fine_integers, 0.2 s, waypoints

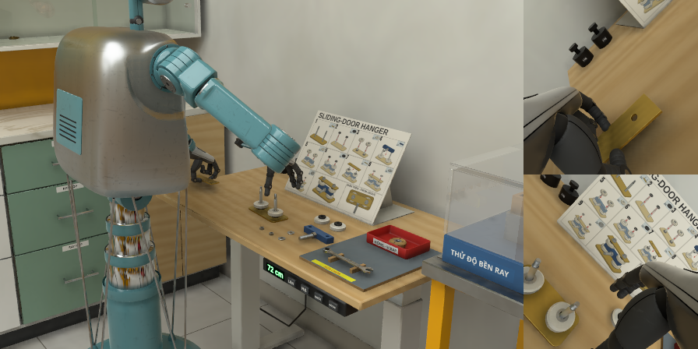R 417 -191 110, 0 0 -100, 100 6 0, 96, tips 15 -10 123, 21 104 125, 4 104 126. L 406 231 18, 0 -1 -100, -100 1 0, 17, tips 17 -25 107, 18 -68 108, 6 -45 63. Base. Camera -743 -1645 749, 57 76 -31, 80 -60 0
41724,-19058,10987,21504,22858,-1,9600,1505,-1031,12343,2134,10353,12481,396,10405,12552,40640,23080,1759,22018,-22311,77,1678,1713,-2451,10654,1784,-6781,10829,639,-4477,6299,0,0,0

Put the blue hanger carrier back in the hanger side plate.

40810,-28190,10937,21572,22801,-30,9600,1512,-973,12388,2124,10328,12508,405,10410,12463,40620,23065,1841,22024,-22312,67,251,1712,-2943,10447,1867,-5956,10450,638,-4428,6363,1,-70,-2
